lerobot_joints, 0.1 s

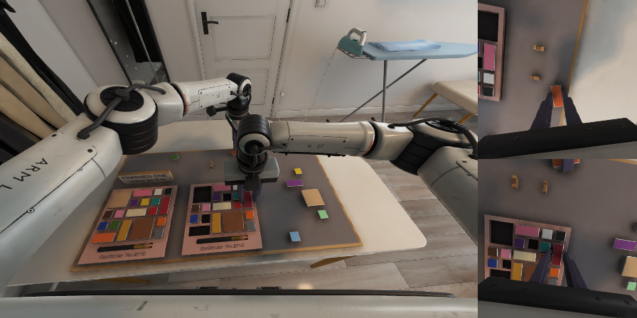R joints 78 20 -89 107 -101 90 -98, 377 -28 841, 0 0 -100, 8 -100 0, 32. L joints 89 -9 -113 32 -71 77 -28, 593 4 833, 0 0 -100, 92 39 0, 24. Torso joints 338. Base. Head 0 50. Camera 147 0 1303, 64 0 -77, 0 -100 0
{"right_j1.pos": 78.4, "right_j2.pos": 19.7, "right_j3.pos": -89.2, "right_j4.pos": 106.8, "right_j5.pos": -101.1, "right_j6.pos": 90.2, "right_j7.pos": -97.7, "right_grip.pos": 25, "left_j1.pos": 89.2, "left_j2.pos": -8.8, "left_j3.pos": -113.1, "left_j4.pos": 32.5, "left_j5.pos": -70.7, "left_j6.pos": 77.2, "left_j7.pos": -27.9, "left_grip.pos": 19, "t1.pos": 338.5, "forward.pos": 0.0, "left.pos": 0.0, "turn_left.pos": 0.0, "pan.pos": 0.0, "tilt.pos": 49.9}

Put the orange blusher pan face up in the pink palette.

{"right_j1.pos": 78.9, "right_j2.pos": 19.9, "right_j3.pos": -88.8, "right_j4.pos": 107.1, "right_j5.pos": -100.6, "right_j6.pos": 90.6, "right_j7.pos": -97.4, "right_grip.pos": 25, "left_j1.pos": 89.2, "left_j2.pos": -9.1, "left_j3.pos": -113.0, "left_j4.pos": 32.2, "left_j5.pos": -70.7, "left_j6.pos": 77.3, "left_j7.pos": -27.9, "left_grip.pos": 13, "t1.pos": 338.5, "forward.pos": 0.0, "left.pos": 0.0, "turn_left.pos": 0.0, "pan.pos": 0.0, "tilt.pos": 49.9}
